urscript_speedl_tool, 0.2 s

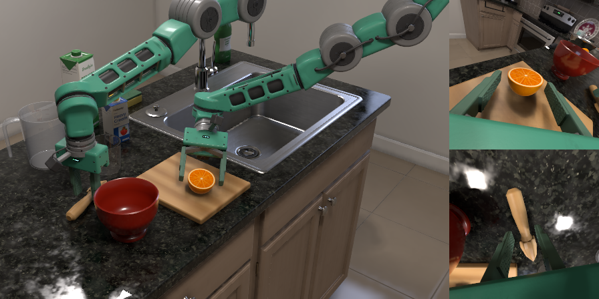R -299 788 1109, 1 100 1, -93 0 38, 40. L -32 766 1163, -4 34 -94, -99 -11 0, 86. Base. Camera 1730, 2 51 86, 100 -3 0

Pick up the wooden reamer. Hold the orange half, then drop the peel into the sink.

speedl(in_tool([-0.006, 0.005, 0.076, 0.00, 0.00, 0.00]), a=5) # right
rq_move(156) # right
speedl(in_tool([-0.010, -0.002, 0.071, 0.00, 0.00, 0.00]), a=5) # left
rq_move(44) # left
set_base([0.000, 0.000, 0.00])
